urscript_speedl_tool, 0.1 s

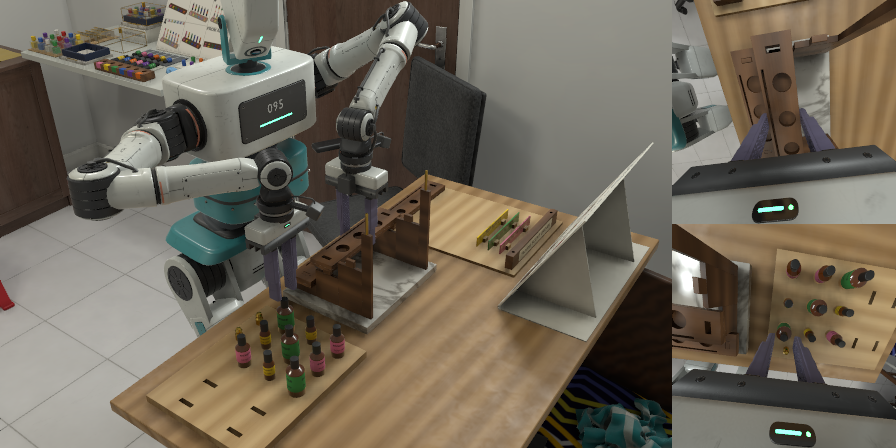R -128 801 1126, 0 100 0, -60 0 -80, 34. L 22 795 1306, 0 100 0, 80 0 -60, 56. Base. Camera 922, -2 51 86, 100 3 0

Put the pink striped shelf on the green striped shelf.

speedl(in_tool([0.000, 0.000, 0.000, 0.00, 0.00, 0.00]), a=5) # right
rq_move(186) # right
speedl(in_tool([0.007, 0.008, 0.020, 0.00, 0.00, 0.00]), a=5) # left
rq_move(164) # left
set_base([0.000, 0.000, 0.00])
